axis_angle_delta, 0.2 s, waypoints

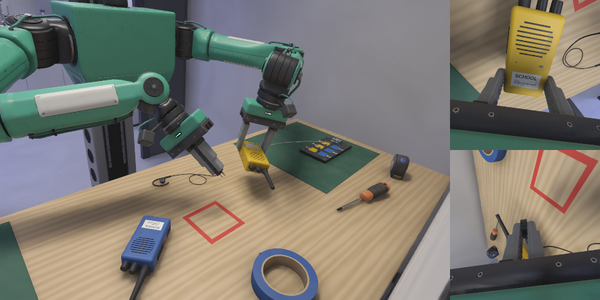R 622 -58 957, 63 38 -68, -59 -34 -73, 8. L 591 100 950, -13 -15 -98, -56 -80 20, 57. Camera 998 -424 1273, -62 64 -46, 68 72 9

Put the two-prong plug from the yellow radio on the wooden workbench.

right position: 2.4 -2.9 -2.8; rotation: -0.24 0.32 -0.92 4.8; gripper: 0.0
left position: 1.2 -1.0 -2.0; rotation: 0.72 -0.65 0.25 8.7; gripper: 4.7
